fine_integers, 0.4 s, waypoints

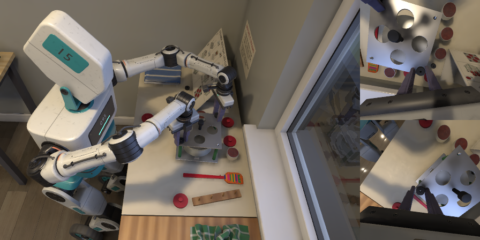R 435 115 151, 0 0 -100, 68 73 0, 35. L 567 305 150, 0 0 -100, -56 83 0, 35. Base. Camera 559 -570 1172, -12 61 -78, 97 25 5
43499,11463,15128,-11464,-29228,56,3484,56679,30541,15032,-9141,30053,-18,3507,0,0,0

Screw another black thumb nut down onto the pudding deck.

43521,11531,15181,2533,-31305,50,3484,56655,30532,15047,-21346,23037,-26,3506,10,24,1
